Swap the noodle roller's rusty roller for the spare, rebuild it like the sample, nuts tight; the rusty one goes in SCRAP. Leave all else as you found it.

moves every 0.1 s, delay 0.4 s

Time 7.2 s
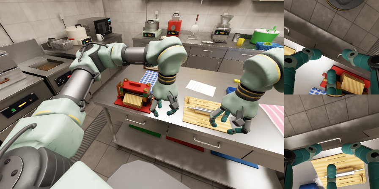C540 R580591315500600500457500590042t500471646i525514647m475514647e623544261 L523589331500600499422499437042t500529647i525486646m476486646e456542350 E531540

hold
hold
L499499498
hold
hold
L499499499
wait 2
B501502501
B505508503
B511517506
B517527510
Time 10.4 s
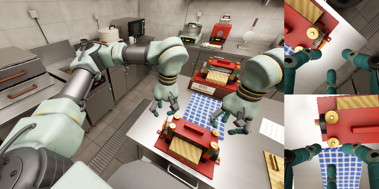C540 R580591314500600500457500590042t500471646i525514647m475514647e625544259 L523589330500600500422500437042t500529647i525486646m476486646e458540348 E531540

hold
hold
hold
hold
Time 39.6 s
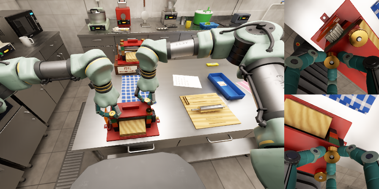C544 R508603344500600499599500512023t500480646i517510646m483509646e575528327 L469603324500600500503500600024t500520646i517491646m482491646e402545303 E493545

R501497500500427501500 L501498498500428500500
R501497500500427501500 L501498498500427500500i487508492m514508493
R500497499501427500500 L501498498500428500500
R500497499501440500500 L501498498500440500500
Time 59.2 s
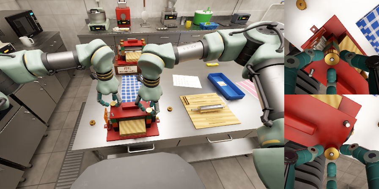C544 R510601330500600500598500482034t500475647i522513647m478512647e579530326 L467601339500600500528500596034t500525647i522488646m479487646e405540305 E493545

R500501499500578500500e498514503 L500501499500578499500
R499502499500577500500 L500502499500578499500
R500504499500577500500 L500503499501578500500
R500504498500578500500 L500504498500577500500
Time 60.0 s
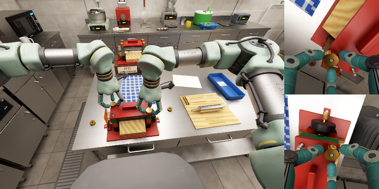C544 R510602330500600500472500404034t500475647i522513647m478512647e580538328 L467602339501600500592499462034t500525647i522488646m479487646e406533304 E493545

R500499498500541500500 L500499499500540500500
L500499498500518500500
L500499498
hold
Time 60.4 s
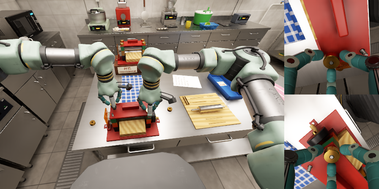C544 R510603330499600500408500461034t500475647i522513647m478512647e581545328 L467603339500600499528499404034t500525647i522488646m479487646e408530304 E493545

hold
R500499499500499500500t500504500i496498500m504498500 L500498499500499500500t500496500i497501500m502502500
R500499499500498500500t500505500i496497500 L500499499500498500500t500495500i496502500m503502500
Rt500505500i495497500m505497500 L500499499500497500500t500495500
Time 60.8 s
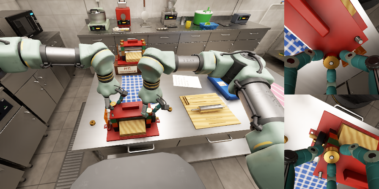C544 R510603329500600500400500496034t500475647i522513647m478512647e580548329 L467603339500600499493499400034t500525647i522488646m479487646e408529304 E493545

R500499499500497500500t500501499i498499499m502499499 L500499499t500496500i496502500m504502500
Rt500504498i494496497m506496497 L500499499500497500500t500498499i497502499m503502499
R500499499500493500500t500508496i489493494m511494494 L500499499500494500500t500493497i491505496m509505496
R500498499500475500500t500511496i486492493m514492493 L500499499500475500500t500489494i485508492m514509492
R500498499500454500500t500508497i489494495m511494495 L500499499500454500500t500488494i484509492m515509492
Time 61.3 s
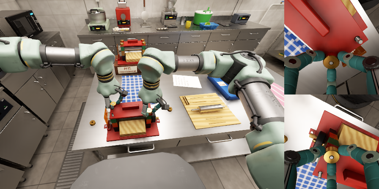C544 R510603329500600500400500495027t500479647i519511647m481511647e580548329 L467603339500600499494499400028t500520647i519489646m480489646e408529304 E493545

R500498499500437500500i490494495 L500498498500437500500i485508492
R500498499500430500500m511495495 L500498498501430500500
R500498499500428500500 L500498498501429500500
R500498499500428500500i489493495 L500498499500428500500m513510493
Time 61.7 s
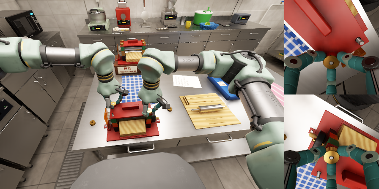C544 R510604329500600500401500486024t500480646i517510646m482510646e580547329 L467603339500600499503499400025t500519646i518490646m482489646e408529304 E493545

R500498499500428500500i490494495 L500498499500428500500e497516502
R500498499500428500500 L500498499500428500500
R500498498500428500500 L500498498500428500500
R500498498500428501500i490493495 L500498498500428500500
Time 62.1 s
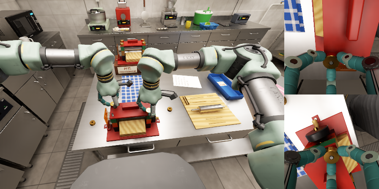C544 R510603329500600500445500416024t500480646i517510646m482510646e580540328 L467603339500600500577500436024t500519646i518490646m483489646e407533304 E493545

R500498498500428501500t500509496i488492494m513493494 L500498498500428500500
R500498498500428500500t500507497i490494495m511495495 L500498498500428501500
R500498498500428500500 L500498498500428501500
R500498498500427500500 L500498498500428500500
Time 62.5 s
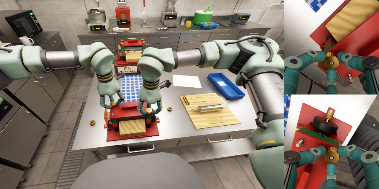C544 R510603329500600500514500401024t500480646i517510646m482510646e580536327 L467603339501600500600499503024t500519646i518490646m482490646e406536304 E493545

R500498498500428500500t500508497 L500498498500428500500
R500498498500428500500 L500498498500428500500
R500498498500428500500t500509496i489493494m512494494 L500498498500428500500
R501497498500427500500t500510495i487492493m514493493 L500498498500428501500
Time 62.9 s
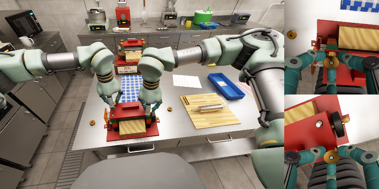C544 R510603329500600500582500443024t500480646i517510646m482510646e579532326 L467603339500600500566500575024t500519646i518491646m482490646e405540305 E493545

R501498498500427500500t500511495i486492493 L500498498500428501500
R501497498500428500500i485491492m515492492 L500498498500428500500e504518503
R501497498500428500500i485492492 L500498498500428500500
R501498499500428500500 L500498498500428500500
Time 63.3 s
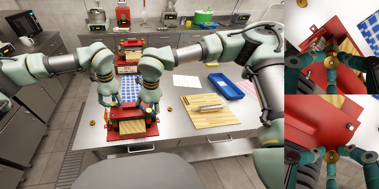C544 R510603329500600500598500522024t500480646i517510646m482510646e578528325 L467603339500600500489500599024t500519646i518491646m482490646e405545305 E493545

R501497499500428500500 L500498498500428500500
R501497499500428500500 L501498498500428500500
R501497499500428500500 L501498498500428500500e506523502
R501497499500432500500 L501498498500432500500
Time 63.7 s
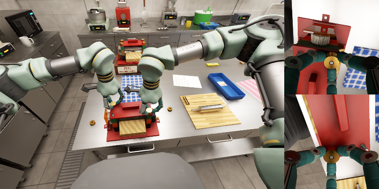C544 R510603329500600500550500587024t500480646i518509646m483510646e578525325 L467603339500600500420500560024t500519646i517490646m482490646e406550305 E493545

R501498499500451500500 L501498498500451500500
R501498499501473500500 L500498498500473500500
hold
hold
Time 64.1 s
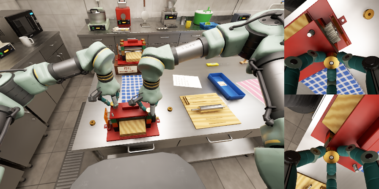C544 R510603329500600500470500595024t500480646i517510646m483510646e577522324 L467603339500600500402500481024t500519646i517490646m482490646e406556306 E493545

hold
R501498499500507500500t500509496i489494494m511494494 L501498498500507500500t500491497i489506495m511507495
R501498499500517500500t500503499i496498499m504498499 L501498498500517500500t500497499i496502499m504503499
R501497499500537500500t500499500i501500500m499500500 L501497498500538500500t500501500i501500500m499500500
